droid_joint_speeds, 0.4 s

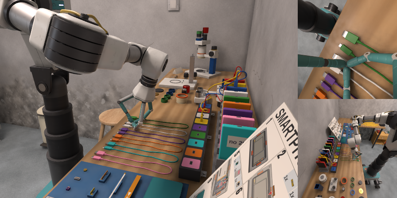R joints 78 31 -103 120 90 -78 92, 347 -22 -16, -34 2 -94, 94 -7 -34, 4, tips 0 -10 164, 6 2 167, -9 4 167. Torso joints 377. Base. Camera 611 -766 409, -23 90 -36, 97 25 -1

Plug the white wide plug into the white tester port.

[0.05, 0.02, 0.05, 0.05, 0.07, -0.04, 0.03, 1.00, 0.000, 0.000, 0.000, -0.001, -0.002, 0.000, 0.003, 0.000, 0.000, 0.001, 0.000, 0.000, 0.000]
